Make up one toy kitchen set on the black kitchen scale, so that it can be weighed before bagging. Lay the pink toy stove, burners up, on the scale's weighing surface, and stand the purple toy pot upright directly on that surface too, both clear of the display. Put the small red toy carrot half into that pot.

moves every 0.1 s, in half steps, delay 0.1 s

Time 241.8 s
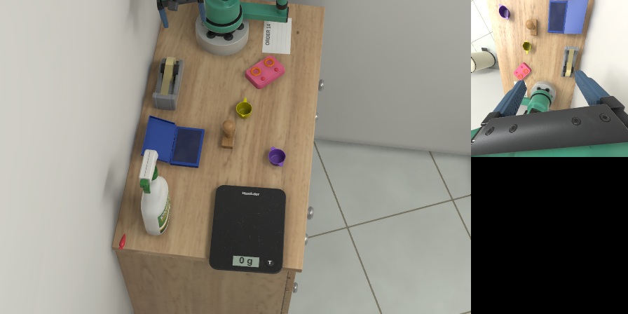C559 R473847542512599490401511487076

hold
R508508490502490501500
R522522476503476503500
R531532469502468505500
R534534468502464505500
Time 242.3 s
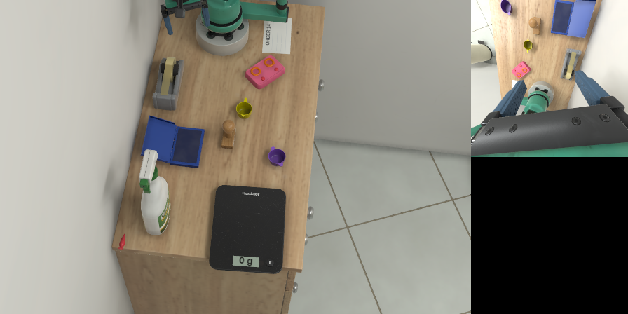C559 R476850539511599493403509476076

R533532470502466505500
R533532474502466507500
R535532477503464508500
R536532479503464508500
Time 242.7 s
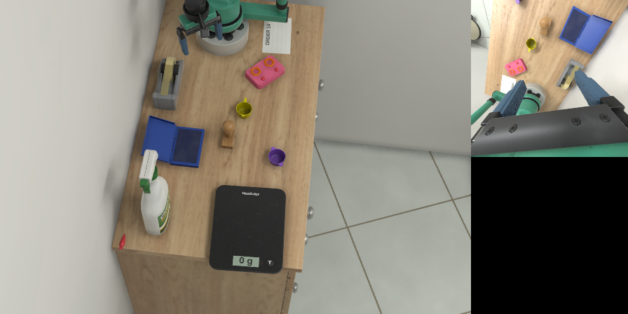C559 R484857533507600498413505451076

R538534485503466508500
R537532487502466507500
R538532489502464507500
R537532493502466507500
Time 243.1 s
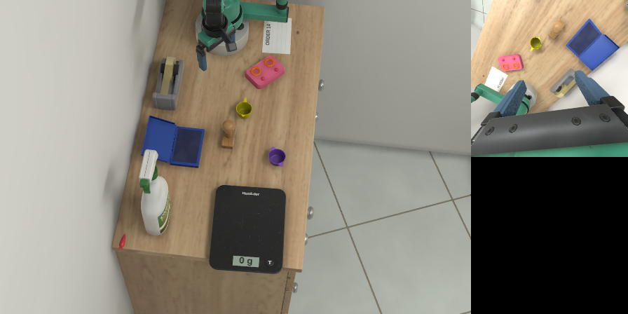C559 R492865530501600501429502430076

R537532497503466508500
R537532499503466510500
R536534501501466509500
R537534504502466507500
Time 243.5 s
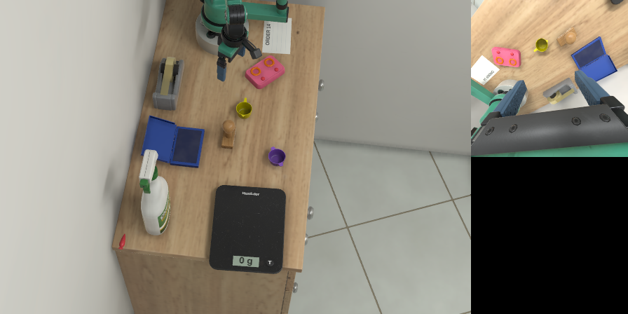C559 R500872529494600502450499414076

R536534505502466507500
R534534507501466509500
R536536507501466509500
R535534509501466509500
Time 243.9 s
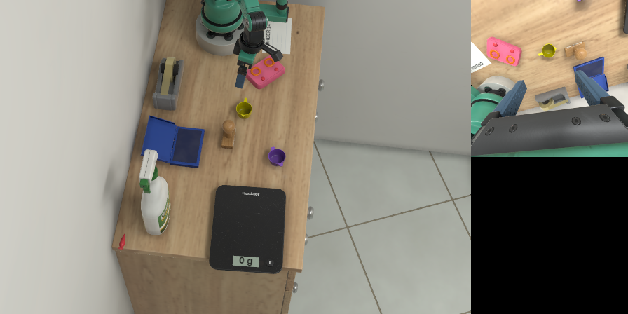C559 R508880531487599500474497403076

R535536514501466509500
R535536516501466509500
R532536517501466509500
R529538520501466509500
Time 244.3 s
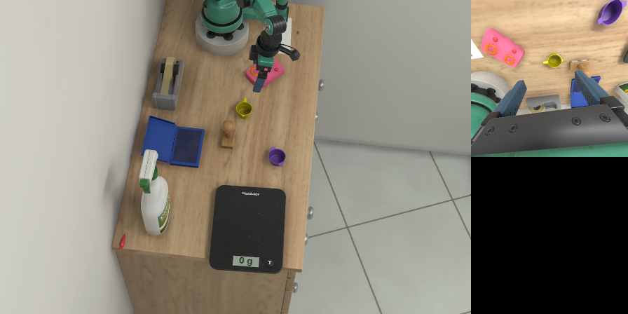C559 R516888534480598496500496400076

R528540522501466509500
R529540524501466509500
R528540528499466508500
R525540531499464508500
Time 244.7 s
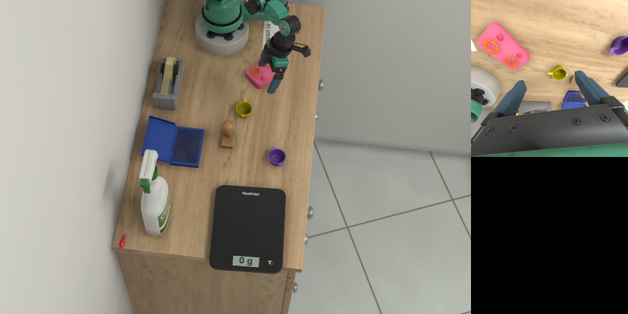C559 R522896539475596490526497404076

R524542533499464508500
R521542534499466508500
R521542536499466508500
R520542538500466506500
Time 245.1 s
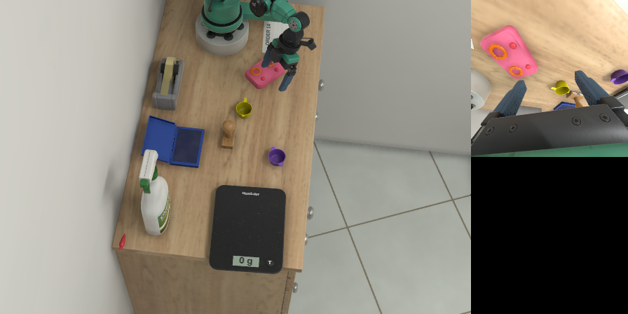C559 R527906546472594482552499414076

R514532529500476504500
R506514513499490502500
R501502503500498500500
hold
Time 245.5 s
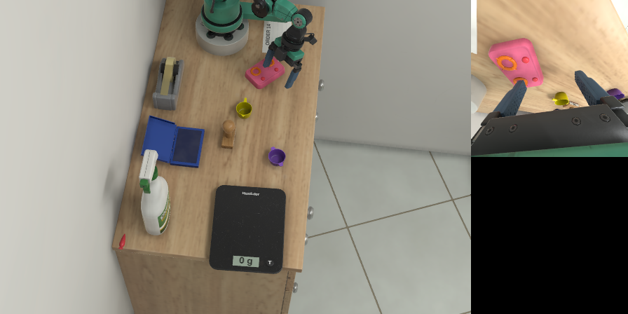C559 R529911551472593477563500423076

hold
R501510498
R501524496
R501530496501502498500
R501526498
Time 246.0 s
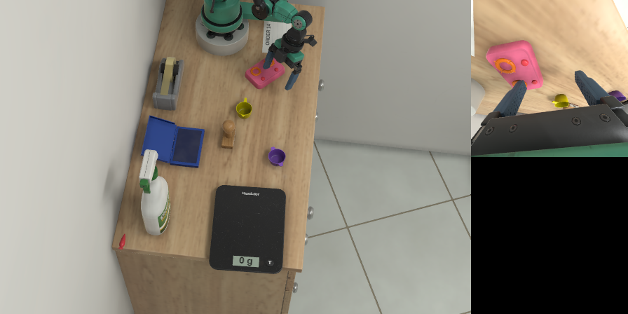C559 R529914551472593477563500423076

R503514493
R506506483
R513504466500500500500
R521504450
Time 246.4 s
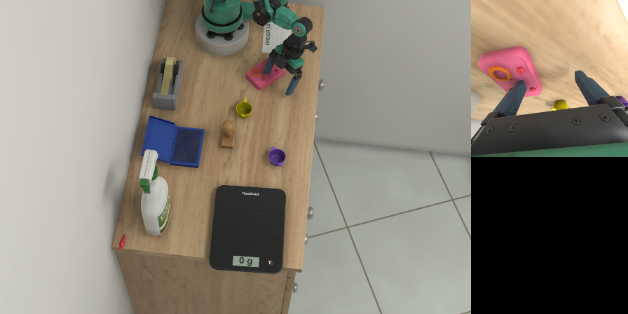C559 R530917549472594478563501422076

R526502439
R524504437
R523504440
R523504447
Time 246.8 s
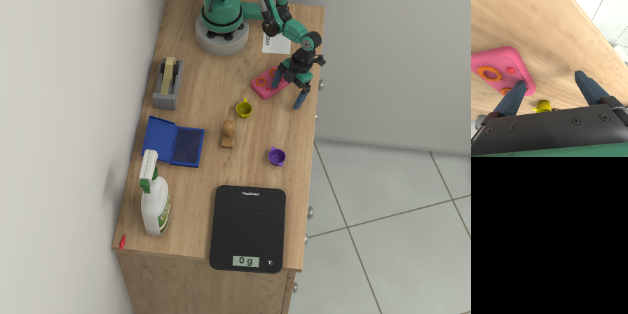C559 R535917537472594479563502422076

R515498461
R507490477
R495480507494498504500
R483472538489500511500
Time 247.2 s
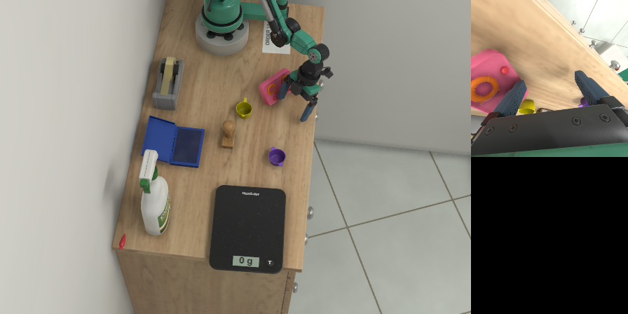C559 R538916529472594479563501422076

R477476555485500516500
R473486558485500518500
R479494543489500513500
R491498518495500507500
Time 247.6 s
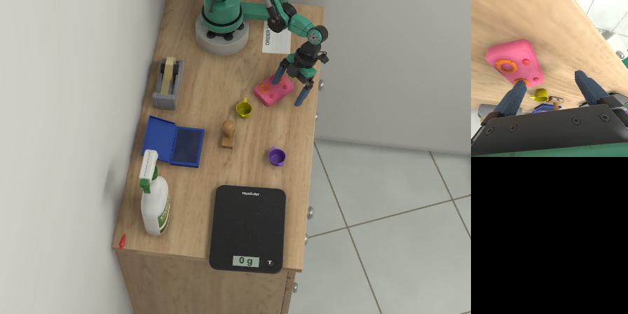C559 R534911539463588470563500422076

hold
hold
R498502521510500491500
R498504538516500480500
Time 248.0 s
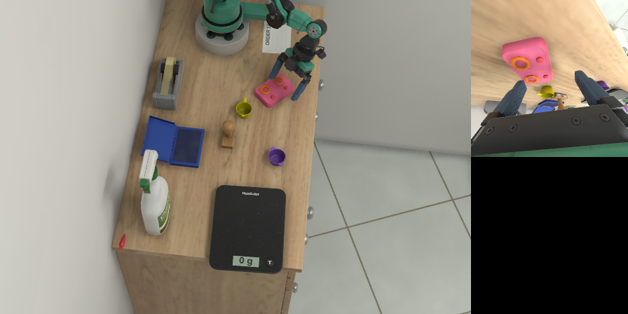C559 R533911541460586468563500422076

R497506535516500480500
R497512529513500483500
R496522516508500490500
R495528502
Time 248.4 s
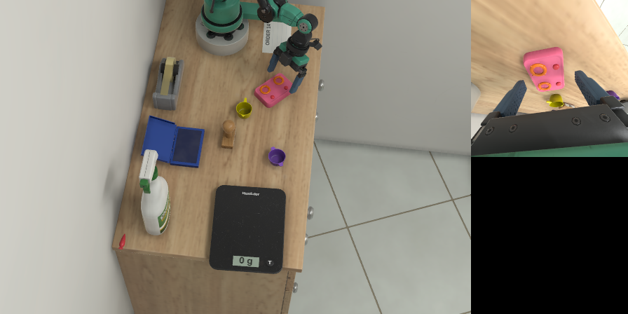C559 R532913549472593478563500422076

R495530496
R495528496
R497518497
hold
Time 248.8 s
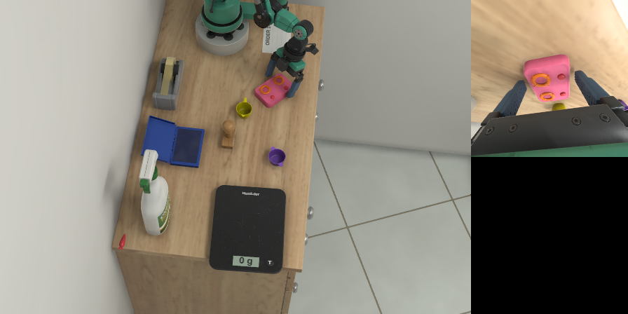C559 R531919549473594479563501422076

hold
hold
R500500500500500500496
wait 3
R500500500500500500496
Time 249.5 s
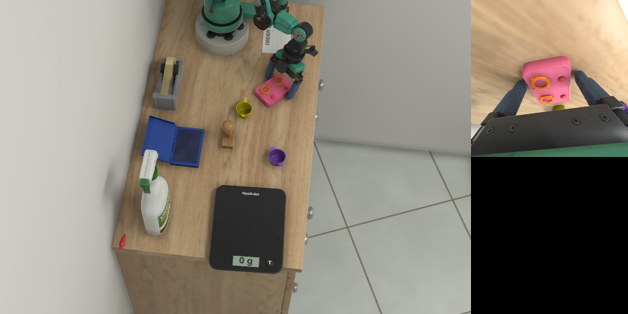C559 R531920549473594479563501422072

hold
R500500500500500500496
hold
R500500500500500500496
